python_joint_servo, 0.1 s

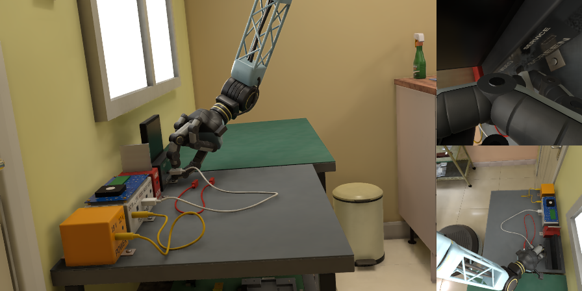R joints 35 76 -5 77 104 52 27, 861 -375 861, 79 32 -52, -44 -29 -85, 2, tips 0 7 162, 30 -53 59, 0 32 184, -30 -54 58. Torso joints 679. Camera 1006 782 1126, -22 -96 -20, -97 24 -10
arm.servo_j([0.614, 1.332, -0.089, 1.338, 1.811, 0.914, 0.471])
arm.gripper.move(0.002)
arm.move_thumb(0.000, 0.007, 0.162)
arm.move_index(0.030, -0.053, 0.059)
arm.move_middle(0.000, 0.032, 0.184)
arm.move_ring(-0.030, -0.054, 0.058)
torso.move(0.679)

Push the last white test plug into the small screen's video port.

arm.servo_j([0.548, 1.271, -0.131, 1.404, 1.829, 0.776, 0.432])
arm.gripper.move(0.000)
arm.move_thumb(0.000, 0.009, 0.161)
arm.move_index(0.030, -0.052, 0.057)
arm.move_middle(0.000, 0.021, 0.181)
arm.move_ring(-0.030, -0.053, 0.055)
